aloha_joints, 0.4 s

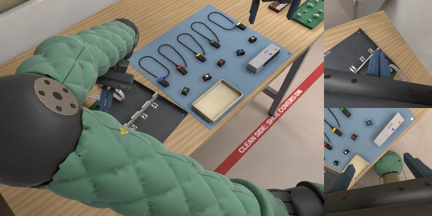R joints 115 24 -86 104 -65 98 -98, 639 55 236, 0 0 -100, 0 -100 0, 110. L joints -3 138 -10 123 121 -107 10, 416 584 164, -68 37 -63, 27 93 26, 2. Torso joints 454. Camera -45 495 815, 57 -9 -82, -15 -99 0
[-0.049, 2.416, -0.168, 2.141, 2.106, -1.869, 0.172, 0.01, 2.003, 0.425, -1.503, 1.816, -1.131, 1.705, -1.708, 1.00, 0.454]

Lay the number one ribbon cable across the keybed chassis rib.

[-0.127, 2.432, -0.174, 2.172, 2.271, -1.852, 0.638, 0.00, 2.003, 0.425, -1.503, 1.817, -1.131, 1.705, -1.707, 1.00, 0.453]
